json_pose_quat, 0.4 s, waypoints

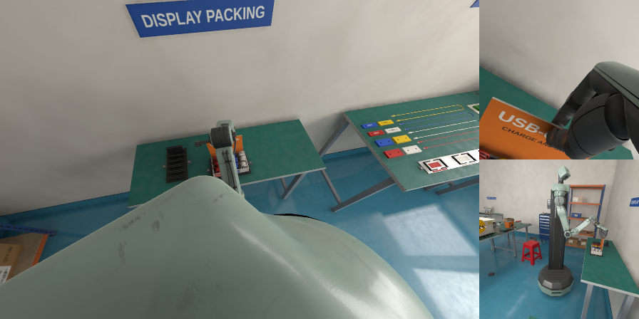R 288 508 970, 12 10 -99, 53 83 15, 0, tips 20 49 148, 23 65 150, 8 54 76, -13 51 67. Base. Head 56 59. Camera 68 56 1597, 29 43 -85, 83 -56 0
{"arm": {"position": [0.288, 0.508, 0.970], "rotation": [0.043, 0.280, 0.957, 0.065], "gripper": 0.000, "thumb": [0.020, 0.049, 0.148], "index": [0.023, 0.065, 0.150], "middle": [0.008, 0.054, 0.076], "ring": [-0.013, 0.051, 0.067]}, "base": [0.000, 0.000, 0.000], "head": [0.972, 1.024]}

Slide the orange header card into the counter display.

{"arm": {"position": [0.295, 0.505, 0.956], "rotation": [0.018, 0.282, 0.957, 0.070], "thumb": [0.023, 0.061, 0.144], "index": [0.024, 0.053, 0.146], "middle": [0.008, 0.053, 0.076]}, "head": [0.971, 1.024]}
